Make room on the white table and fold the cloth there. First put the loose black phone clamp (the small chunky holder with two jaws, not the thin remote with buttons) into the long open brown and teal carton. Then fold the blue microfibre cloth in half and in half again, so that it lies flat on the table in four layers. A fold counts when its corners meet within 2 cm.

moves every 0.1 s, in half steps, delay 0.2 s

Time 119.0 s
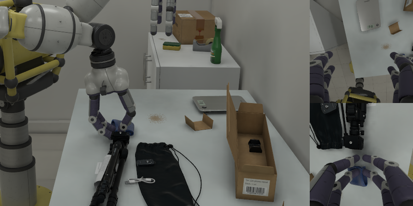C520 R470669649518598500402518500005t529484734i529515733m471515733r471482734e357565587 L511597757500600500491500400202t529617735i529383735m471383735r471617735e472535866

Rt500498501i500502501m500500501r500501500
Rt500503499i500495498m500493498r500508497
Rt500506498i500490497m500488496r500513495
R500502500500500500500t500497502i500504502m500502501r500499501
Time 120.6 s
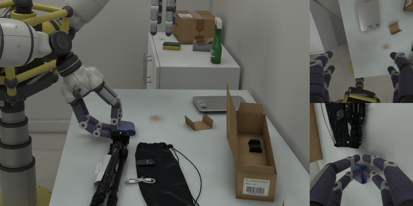C520 R466667649556583500417556499007t529484735i529516734m471516735r471484734e330579573 L511597757500600500491500400202t529617735i529383735m471383735r471617735e473535866

R500502500
hold
hold
hold
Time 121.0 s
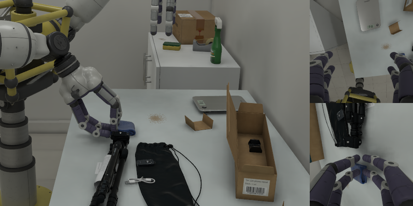C520 R466667649556583500417556500007t529484735i529516734m471516735r471484734e330579573 L511597757500600500491500400202t529617735i529383735m471383735r471617735e472535866

R500490500499500504500
R500478500501500510500t500494500i500506500m500506499r500494500
R501466504500500516500t500483500i500517500m500516499r500483500
R502462506500500523500m500515500
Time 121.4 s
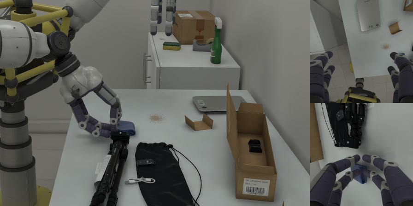C520 R465665649553585500415553500009t529483735i529517734m471517735r471483734e331578574 L511597757500600500491500400202t529617735i529383735m471383735r471617735e472535866

R507468519500500529500i500510500
R513476532499500534500
R518484543499500535500r500499500e601438559
R520486549499500535500m500501500
